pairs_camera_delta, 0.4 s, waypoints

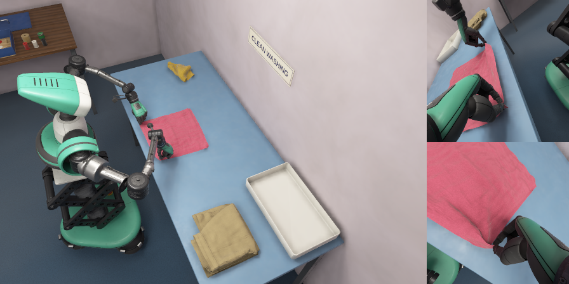R -294 87 1835, -39 73 57, 78 -7 62, 0, tips 13 44 122, 16 54 124, 7 45 63, -10 43 56, -22 42 51. L -455 -121 2002, -2 63 78, -59 -63 50, 0, tips 16 -42 123, 17 -55 124, 6 -45 63, -10 -43 56, -22 -42 51. Base. Camera 2320, 2 -63 -77

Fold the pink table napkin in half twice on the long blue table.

R: position x=-3 y=+4 z=+1 grip=+1 thumb thumb_x=+4 thumb_y=+14 thumb_z=-5 index index_x=+3 index_y=-16 index_z=-7 middle middle_x=+0 middle_y=+0 middle_z=+2 ring ring_x=+0 ring_y=-1 ring_z=+2 little little_x=+0 little_y=-1 little_z=+1 | L: position x=-4 y=+1 z=+5 thumb thumb_x=+2 thumb_y=-16 thumb_z=-7 index index_x=+3 index_y=+17 index_z=-8 middle middle_x=+0 middle_y=+0 middle_z=+2 ring ring_x=+0 ring_y=+1 ring_z=+2 little little_x=+0 little_y=+1 little_z=+1 | base forward=+0 left=+0 turn_left=+0.0
